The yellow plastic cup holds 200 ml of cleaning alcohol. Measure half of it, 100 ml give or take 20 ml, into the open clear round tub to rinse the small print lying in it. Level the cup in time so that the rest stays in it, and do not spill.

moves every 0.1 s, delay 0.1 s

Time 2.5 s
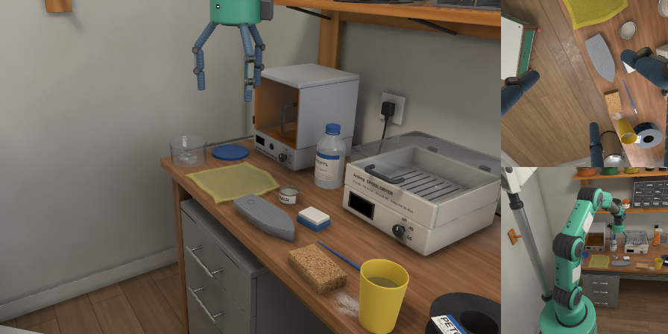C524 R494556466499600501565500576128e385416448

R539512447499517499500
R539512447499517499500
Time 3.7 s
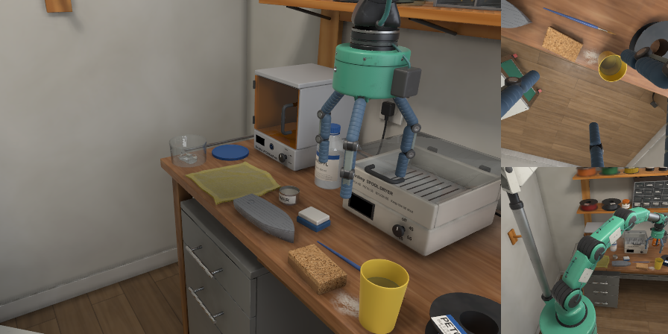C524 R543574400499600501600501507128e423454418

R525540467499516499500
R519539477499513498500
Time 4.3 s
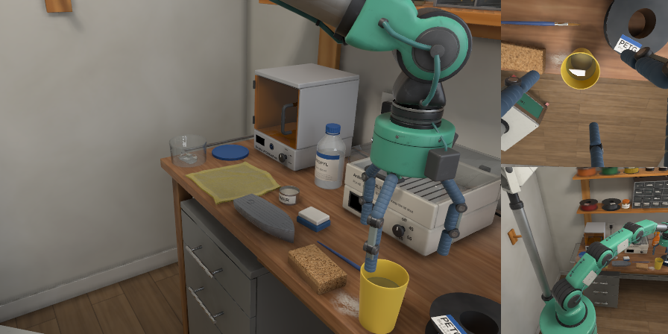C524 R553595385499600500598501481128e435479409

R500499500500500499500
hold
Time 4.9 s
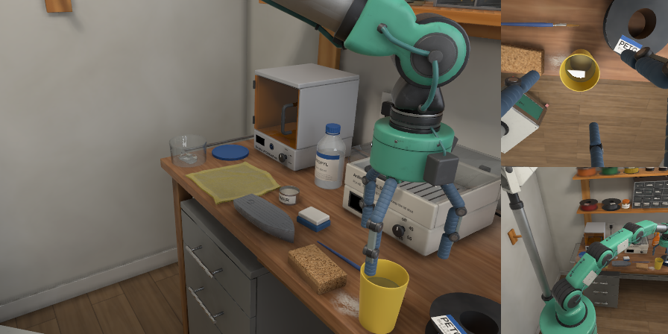C524 R553596386500600500598500481128e435480409

R499527506500499499467
R499534504
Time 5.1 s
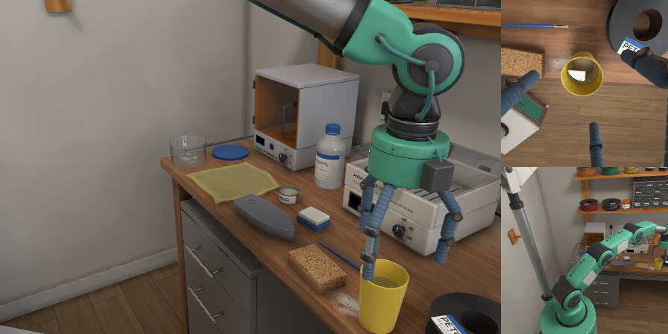C524 R553600387500600500598500481128e436481409

R499535502500500500464
R500529501500500500500
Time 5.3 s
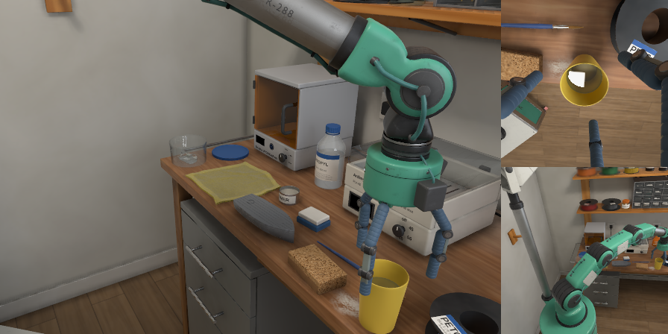C524 R553607388500600500598500481111e436485410

R500521500
R501508500
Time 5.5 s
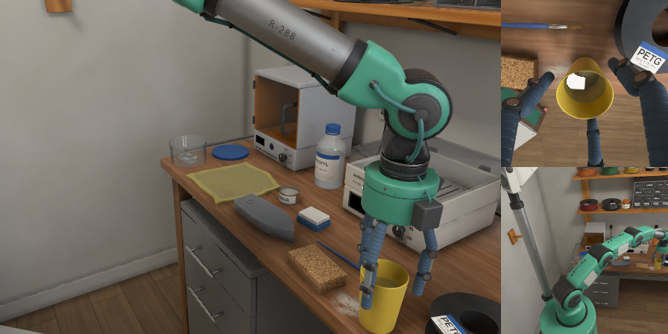C524 R553614388499600500598501481092e438489410

hold
R500501500
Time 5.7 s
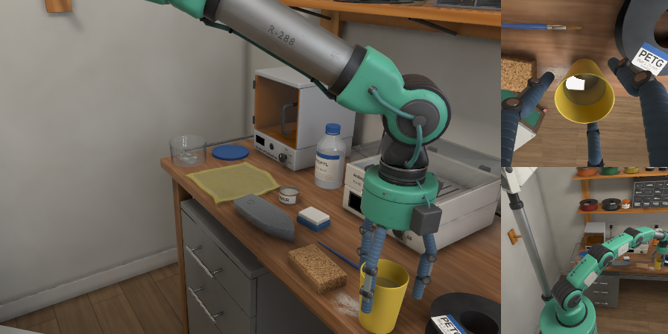C524 R553615388500600500598500481092e438491410

R499499500500500499475
hold
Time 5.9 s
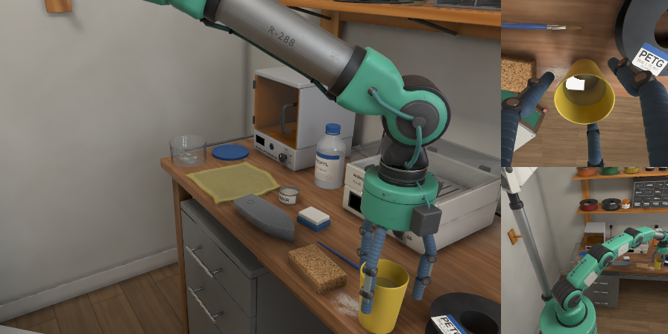C524 R553615388500600500598500481092e438491410

R500500500500500500500
hold
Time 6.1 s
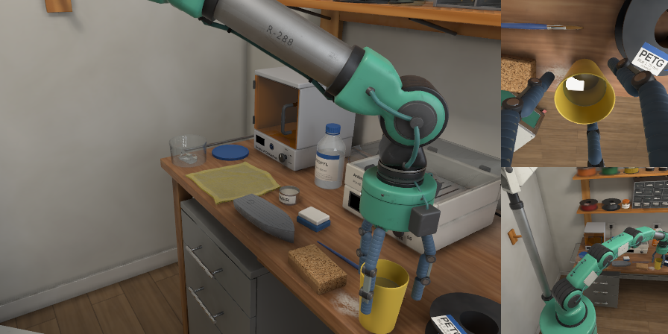C524 R553615388501600500598499481086e438490410

R500500500
hold
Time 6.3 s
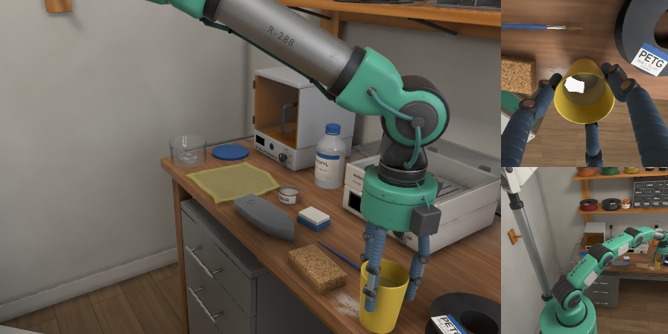C524 R553615388500600500598500481069e438490410

hold
R500499500500500500496
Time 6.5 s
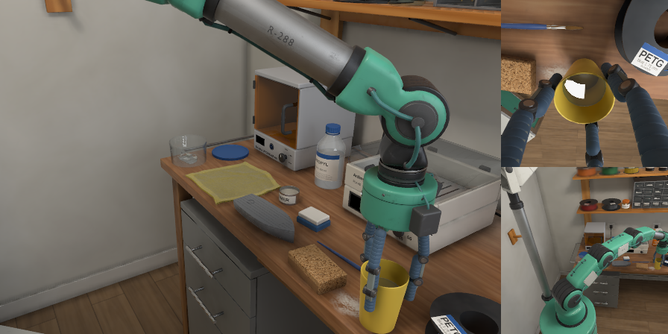C524 R553615388500600500598500481069e438491410

hold
hold
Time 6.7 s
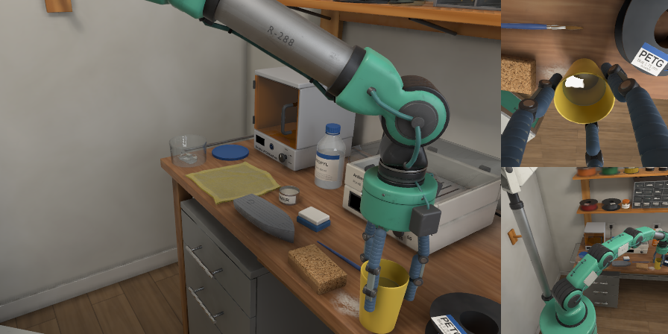C524 R553615388500600500598500481069e438491410

hold
hold
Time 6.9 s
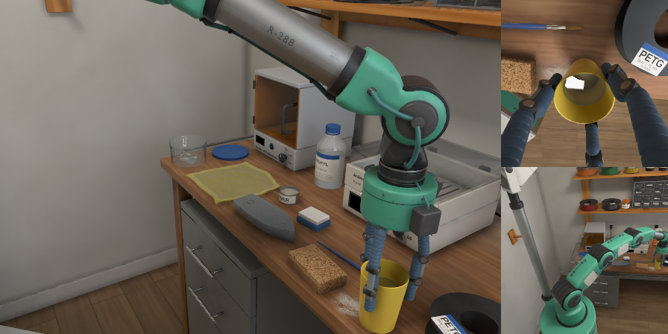C524 R553615388500600500598500481069e438491410

hold
hold
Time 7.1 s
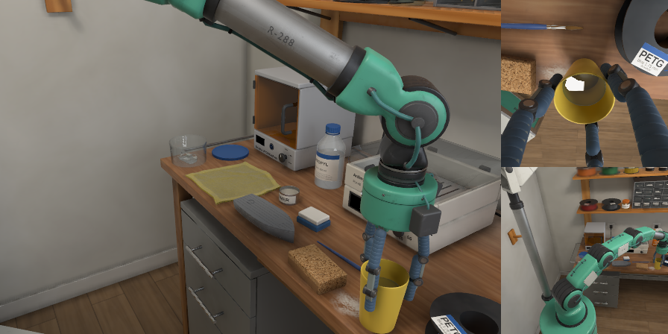C524 R553615388500600500598500481069e438491410

hold
hold
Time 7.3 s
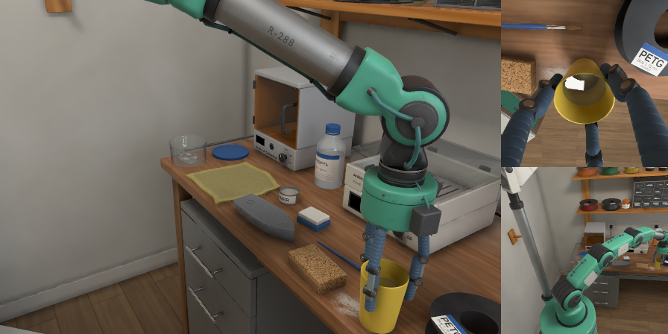C524 R553615388500600500598500481069e438491410

hold
R500498500
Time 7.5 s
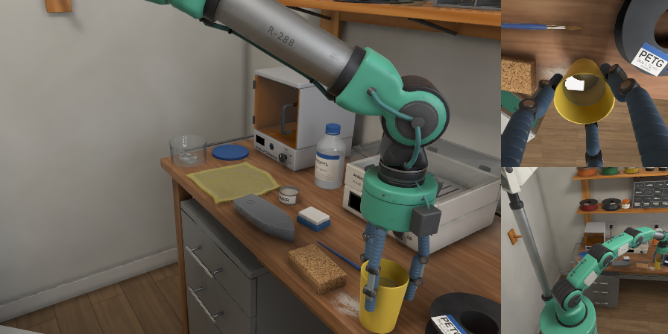C524 R553615388500600500598500481069e438491410

hold
hold
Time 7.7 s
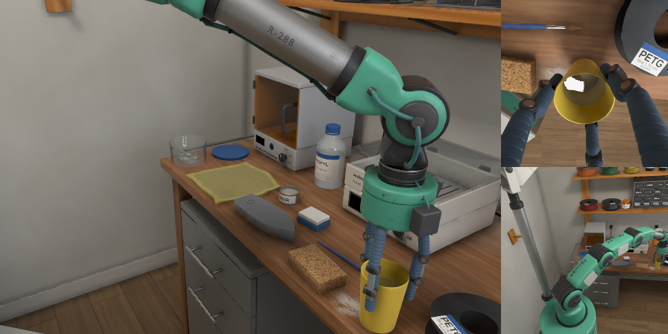C524 R553615388500600500598500481069e438491410

hold
R499493500
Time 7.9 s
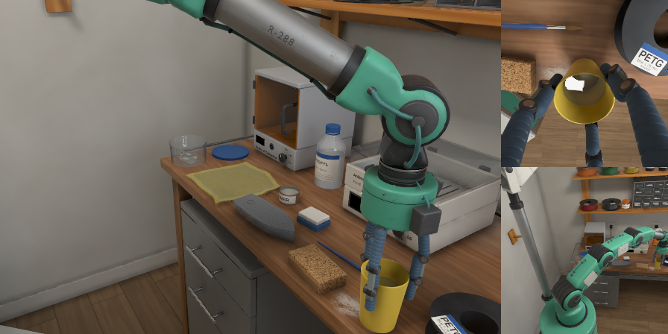C524 R553615388500600500598500481069e438490410

R499486500
R499475501500499500500
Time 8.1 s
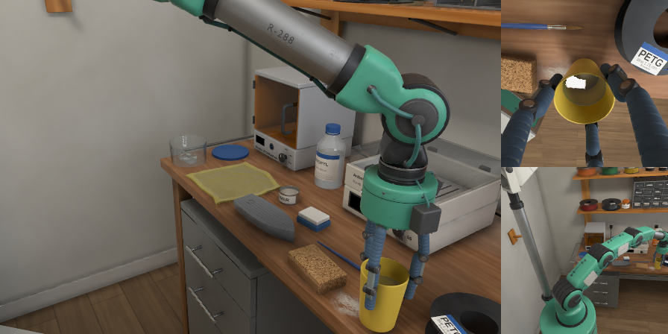C524 R553613388501600500598499481069e437488410

R498467504
R494459513500497500500
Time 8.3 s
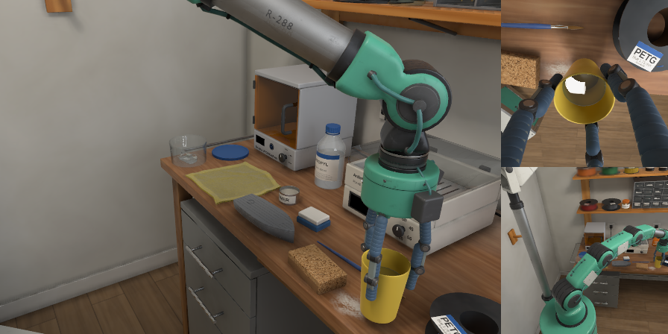C524 R553608388501600500598499482069e437486410

R488457524500495500500
R480467538500494501500
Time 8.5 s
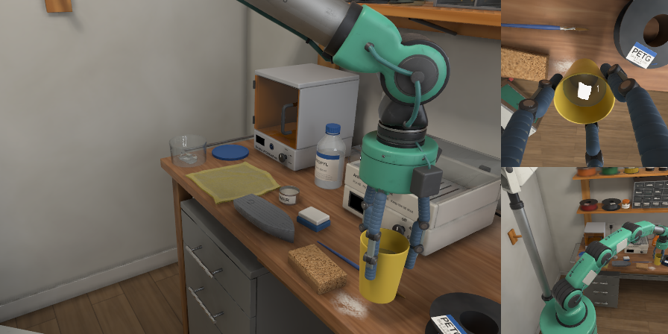C524 R552599392501600500599499485069e435480411

R475481548500493501500
R472492554500492501500
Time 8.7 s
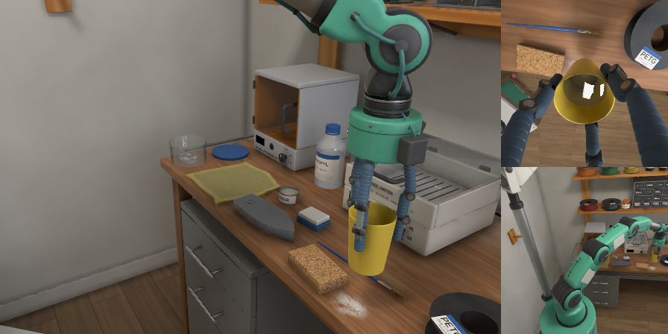C524 R547593400501600500599499489069e431470415

R472496555500492501500
R472499554500493501500
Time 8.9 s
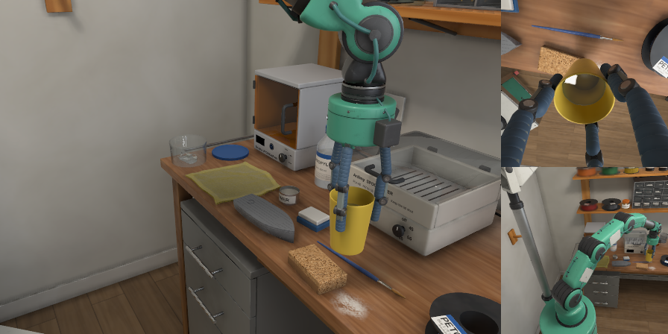C524 R541592412501600499600499495069e428462421

R472500555501493501500
R471498555501493501500
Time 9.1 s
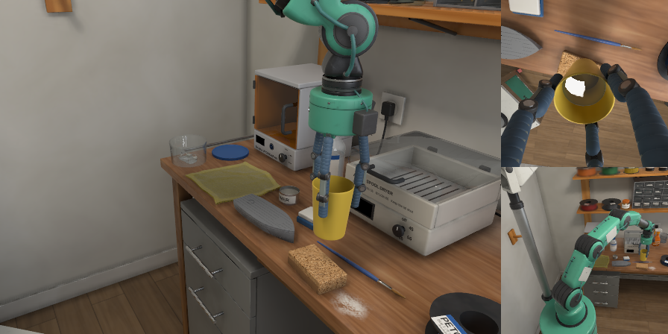C524 R535593424501600499600499501069e424457427

R472499555501492501500
R472500555501492501500
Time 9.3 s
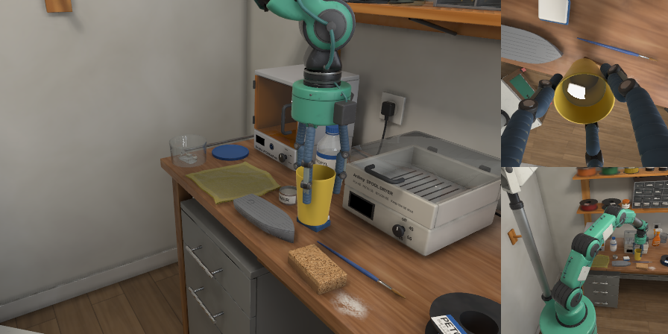C524 R529592435501600499600499506069e421452433

R472499554500492500500
R472498554500493500500
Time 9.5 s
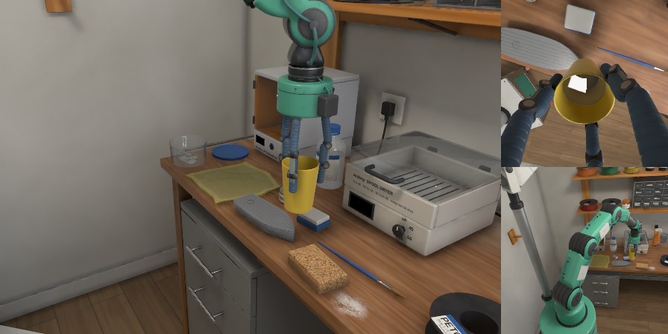C524 R523593447501600500599499512069e418448439

R472499555501493501500
R472499555501492501500
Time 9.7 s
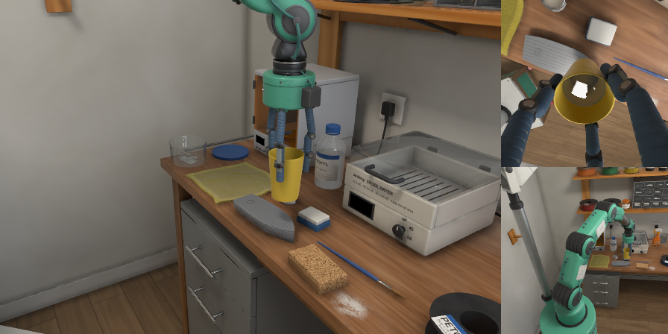C524 R517592458501600499599499517069e414445445

R472499555501492501500
R472499555501493500500
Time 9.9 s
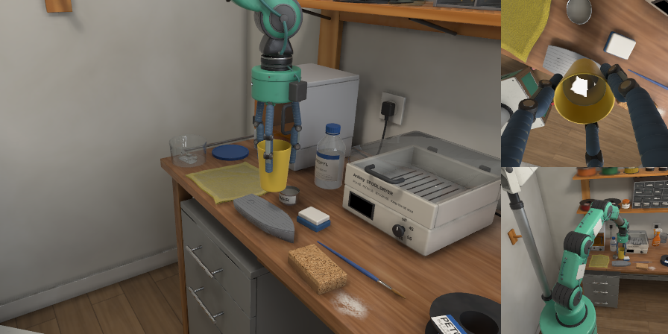C524 R511592470501600500597500523069e411442451

R473499554501493500500
R471499555500492501500
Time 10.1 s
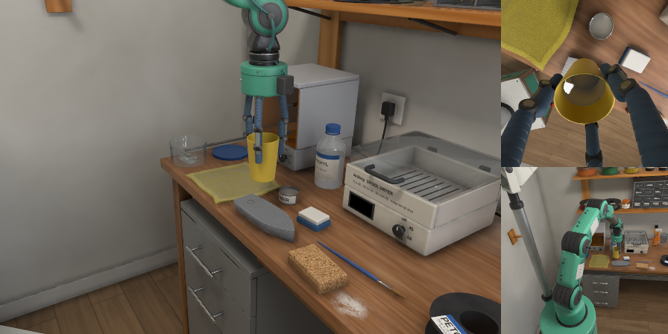C524 R506593482501600500596499528069e408440457

R472498555500492501500
R472499555501492499500
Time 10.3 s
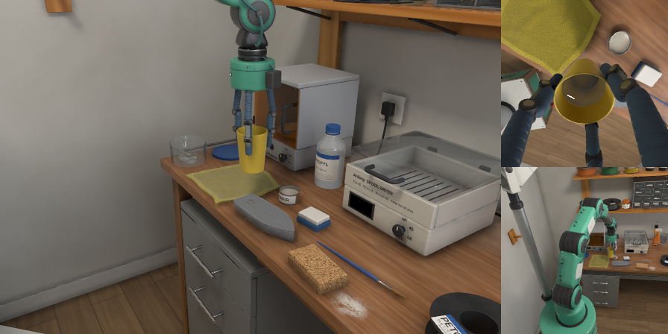C524 R500592493501600499594500534069e405439462

R473499555502492497500
R473498554504493495500
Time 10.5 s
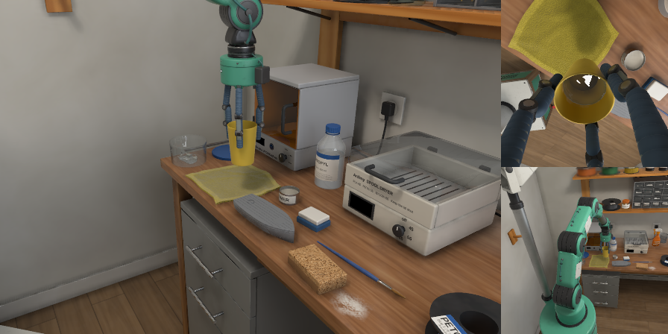C524 R492592508503600500591497541069e399437471

R473499555505493493500
R474499555506492490500
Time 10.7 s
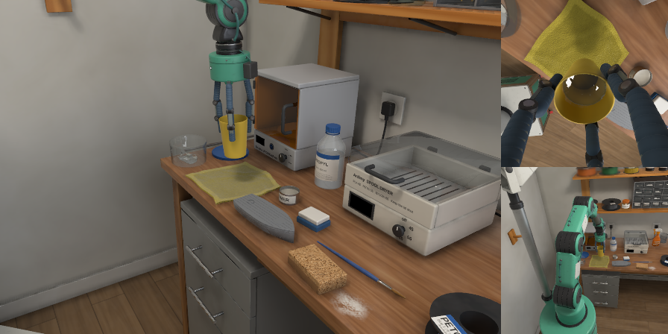C524 R488593517506600502590493544069e397436473

R474498555507492488500
R474499555508493488500
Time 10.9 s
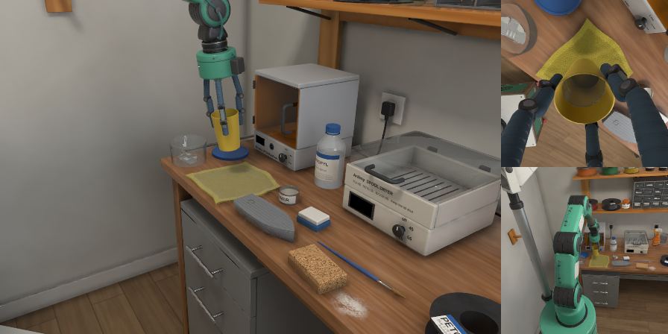C524 R482592529514599507586485549069e391433477

R474498555509493488500
R475499554509492488500
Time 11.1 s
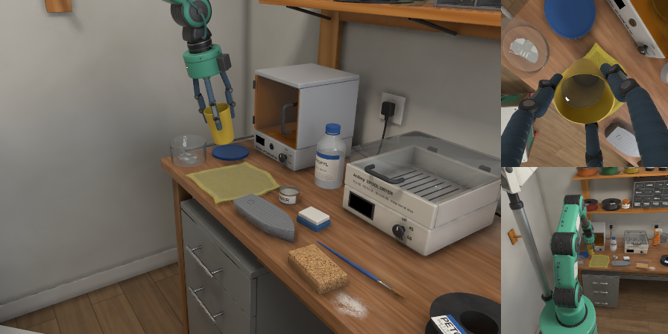C524 R477592541522597513581474552069e385431481

R476499550509492488500
R479499543509493490500
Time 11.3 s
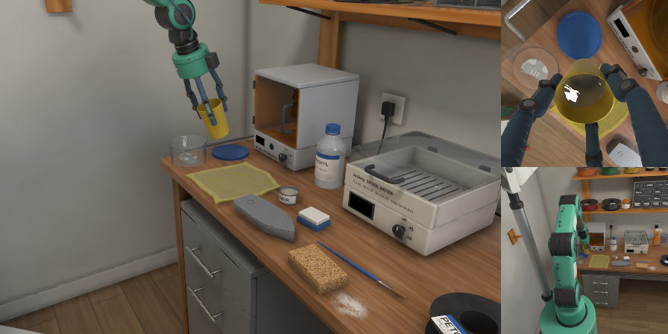C524 R470592554532592522574461555069e378430486

R484501535508495492500
R490503524505496494500
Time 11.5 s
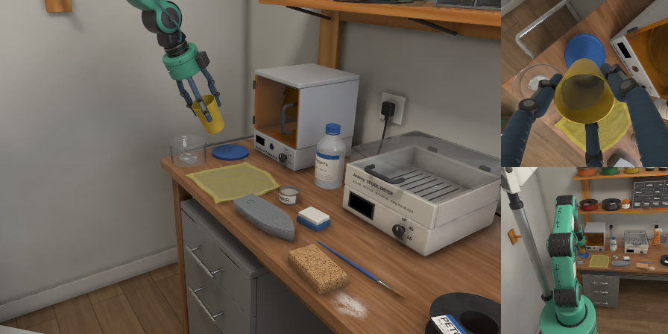C524 R467592561535590527570456556069e376430487

R493505514503497497500
R497503506502499499500
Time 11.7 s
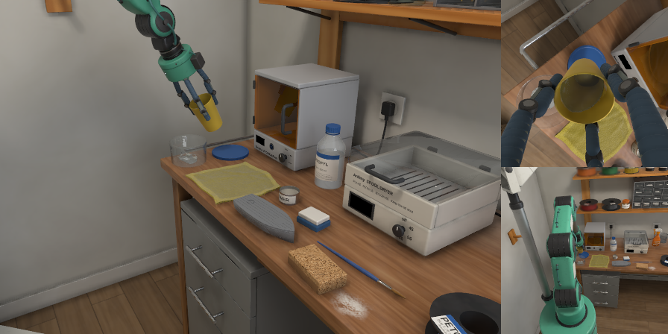C524 R465594565538587531567452556069e374431489

hold
hold
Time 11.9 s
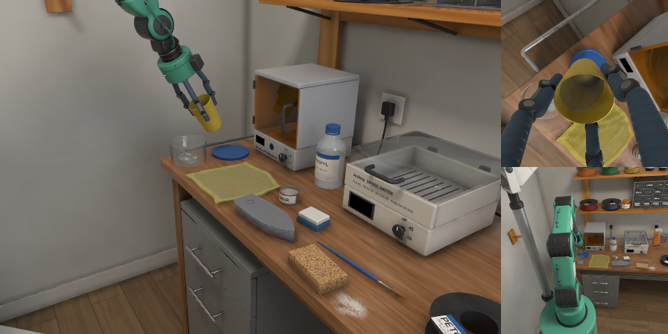C524 R465594566538587532567451556069e374431490

hold
hold
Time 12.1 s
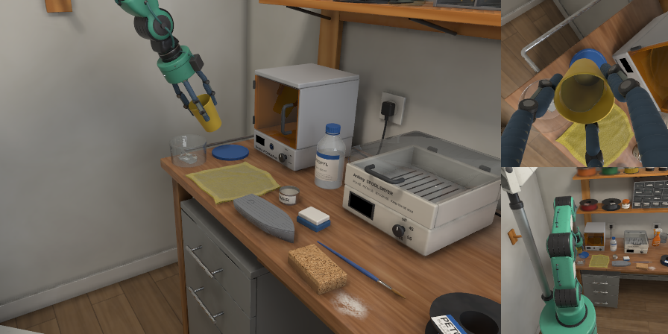C524 R465594566538587532567451556069e374431490

R500499500500500499500
hold
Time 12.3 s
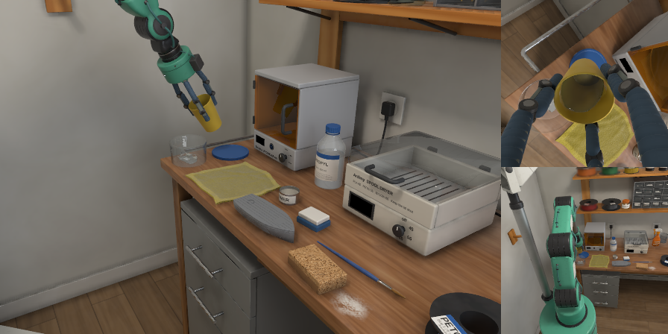C524 R465594566538587532567451556069e374431490

hold
hold
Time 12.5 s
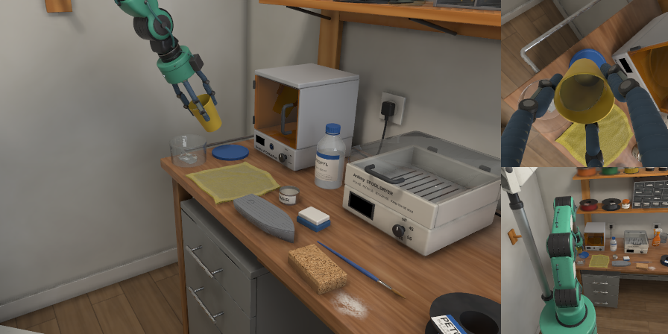C524 R465594566538587532566450556069e374432490

hold
hold
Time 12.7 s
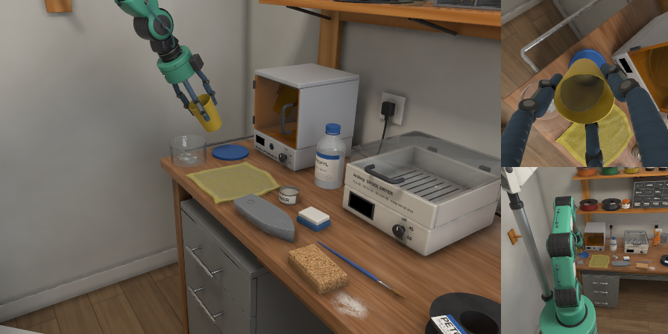C524 R465594566538587532566450556069e374432490

hold
hold
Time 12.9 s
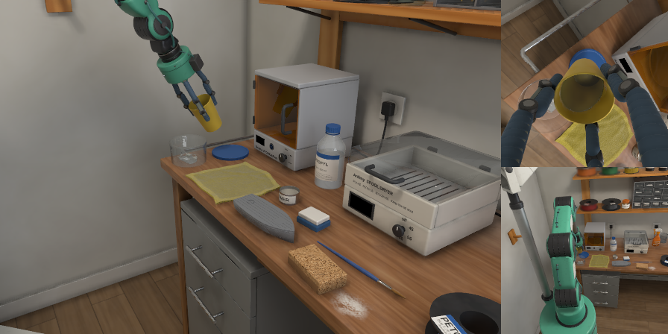C524 R465594566538587532566450556069e374432490

hold
hold
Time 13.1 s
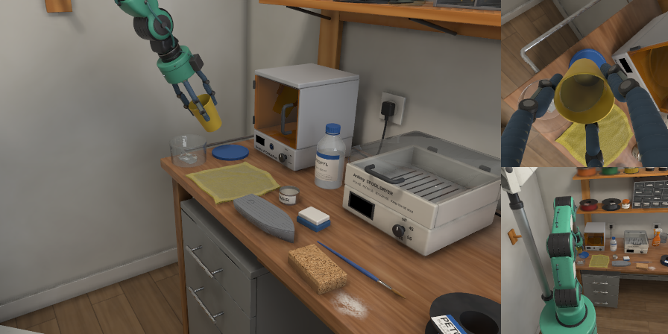C524 R465594566538587532566450556069e374432490

hold
R500508500504500496500
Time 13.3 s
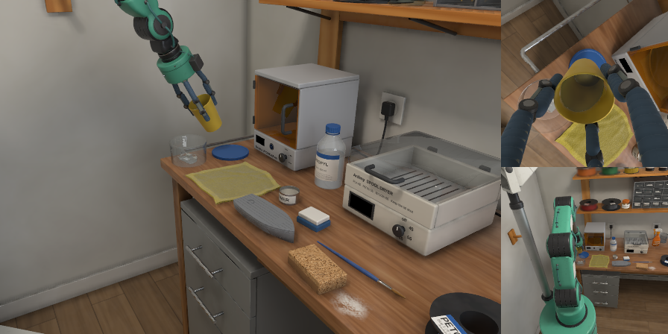C524 R465594566538587532566450556069e374432490

R499517501507500492500
R498522500510500489500
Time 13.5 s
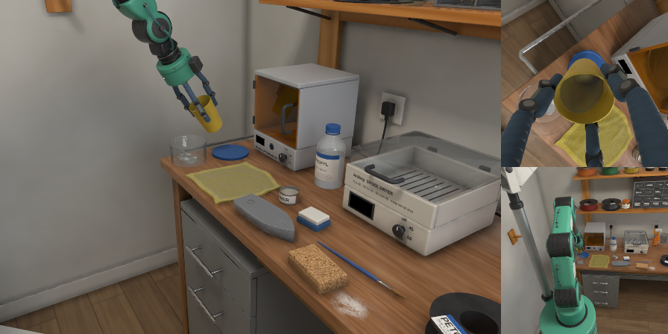C524 R465596566541584535564446554069e374432490

R499517500511500487500
R499512499510499488500
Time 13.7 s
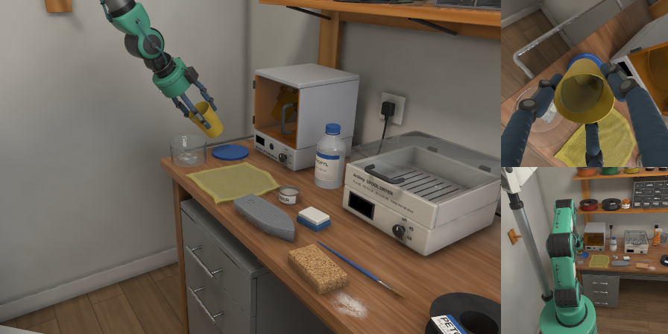C524 R465601566548578541560437550069e375436490

R499507499509500489500e504514503
R499503499508500490500e504512504
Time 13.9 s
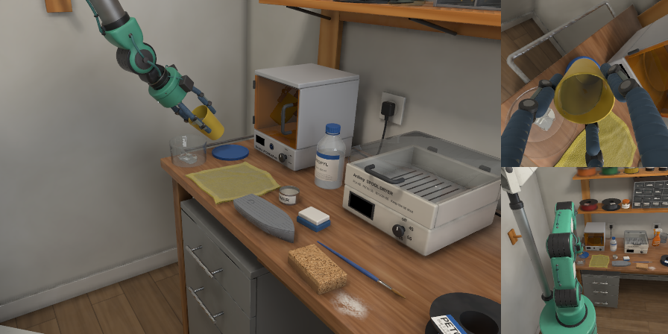C524 R465603566554571546554429546069e375440491

R499501499507500491500
R499501499506500493500
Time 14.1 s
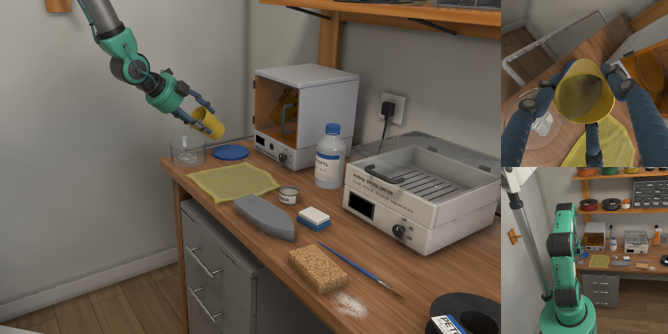C524 R464604566559564550548423542069e376442491

R499500499505500495500
R499500500504500495500
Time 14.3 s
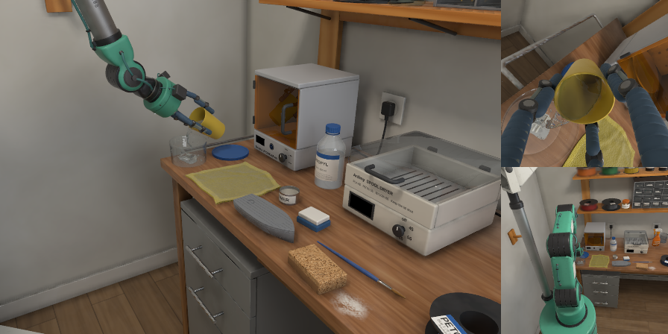C524 R464604566562558553544419538069e377445492

R499500499504500496500
R499500499504500496500
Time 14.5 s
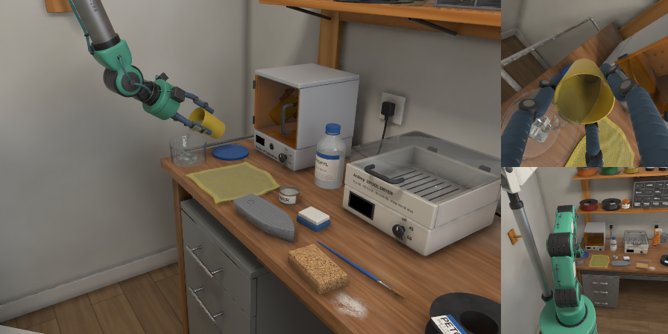C524 R464604566563556554542417536069e377446492

R500499500504500496500
R499500500503500496500
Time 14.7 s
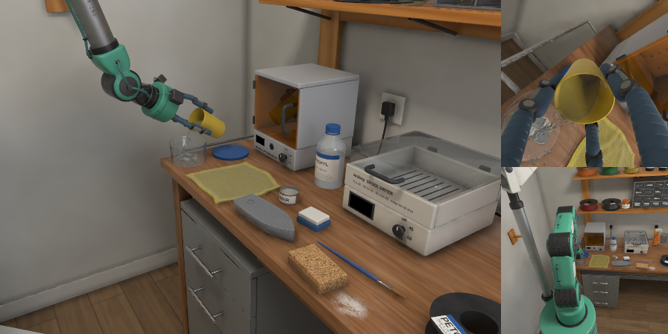C524 R464604566565552555540415534069e377448492

R499500499503500496500
R500499499503500496500
